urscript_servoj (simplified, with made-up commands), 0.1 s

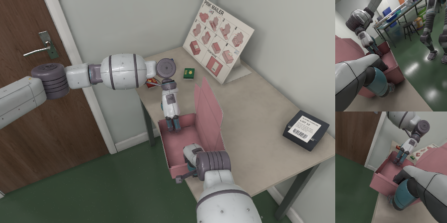R joints 100 46 -83 103 80 -47 -9, 718 -65 27, 1 3 -100, 44 90 3, 8, tips 22 48 150, 30 76 153, 6 76 152. L joints 101 35 -77 67 115 -83 -89, 796 158 23, -2 -4 -100, 42 91 -4, 3, tips 21 -49 152, 29 -71 154, 5 -73 153. Torso joints 393. Base. Camera 390 -424 864, 39 57 -72, 78 -62 -7
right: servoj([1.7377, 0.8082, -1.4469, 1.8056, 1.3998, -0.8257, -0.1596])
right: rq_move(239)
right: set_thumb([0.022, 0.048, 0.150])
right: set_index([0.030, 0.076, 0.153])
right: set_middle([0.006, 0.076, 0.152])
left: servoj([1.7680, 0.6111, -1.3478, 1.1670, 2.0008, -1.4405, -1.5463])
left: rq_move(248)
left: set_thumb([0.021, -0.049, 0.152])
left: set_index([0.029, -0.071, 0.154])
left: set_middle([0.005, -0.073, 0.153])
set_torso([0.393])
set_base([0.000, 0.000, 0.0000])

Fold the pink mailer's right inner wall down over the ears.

right: servoj([1.7383, 0.8068, -1.4470, 1.8049, 1.4010, -0.8266, -0.1612])
right: rq_move(255)
right: set_thumb([0.025, 0.076, 0.138])
right: set_index([0.029, 0.054, 0.145])
right: set_middle([0.006, 0.067, 0.150])
left: servoj([1.7678, 0.6118, -1.3477, 1.1695, 2.0003, -1.4378, -1.5443])
left: rq_move(255)
left: set_thumb([0.024, -0.078, 0.138])
left: set_index([0.030, -0.051, 0.145])
left: set_middle([0.006, -0.062, 0.147])
set_base([0.000, 0.000, -0.0002])
